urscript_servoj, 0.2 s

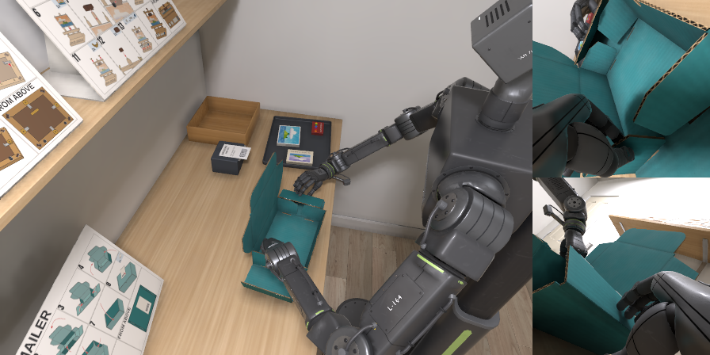R joints 18 46 -59 69 -2 51 39, 447 -174 856, 36 67 -65, 30 57 76, 50, tips 12 8 105, 17 72 105, 3 70 105, -11 70 102, -23 73 92. L joints 22 43 -54 99 51 -38 -45, 464 128 852, 36 7 -93, -19 98 0, 0, tips 13 -38 103, 14 -48 104, 6 -38 53, -9 -36 47, -18 -35 43. Torso joints 850. Base. Camera 252 688 1763, 27 -68 -69, -93 -38 1
servoj([0.3155, 0.7993, -1.0216, 1.2002, -0.0354, 0.8854, 0.6878]) # right
rq_move(95) # right
set_thumb([0.012, 0.008, 0.105]) # right
set_index([0.017, 0.072, 0.105]) # right
set_middle([0.003, 0.070, 0.105]) # right
set_ring([-0.011, 0.070, 0.102]) # right
set_little([-0.023, 0.073, 0.092]) # right
servoj([0.3909, 0.7431, -0.9503, 1.7299, 0.8974, -0.6639, -0.7936]) # left
rq_move(255) # left
set_thumb([0.013, -0.038, 0.103]) # left
set_index([0.014, -0.048, 0.104]) # left
set_middle([0.006, -0.038, 0.053]) # left
set_ring([-0.009, -0.036, 0.047]) # left
set_little([-0.018, -0.035, 0.043]) # left
set_torso([0.850])
set_base([0.000, 0.000, 0.0000])

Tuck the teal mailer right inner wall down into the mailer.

servoj([0.3053, 0.8030, -1.0202, 1.2821, -0.0361, 0.8096, 0.6837]) # right
rq_move(154) # right
set_thumb([0.012, 0.018, 0.105]) # right
set_index([0.017, 0.061, 0.105]) # right
set_middle([0.003, 0.063, 0.105]) # right
set_ring([-0.011, 0.065, 0.102]) # right
set_little([-0.023, 0.062, 0.092]) # right
servoj([0.3939, 0.7388, -0.9533, 1.7161, 0.9024, -0.6632, -0.7998]) # left
rq_move(253) # left
set_thumb([0.021, -0.062, 0.089]) # left
set_index([0.019, -0.024, 0.092]) # left
set_little([-0.018, -0.034, 0.044]) # left
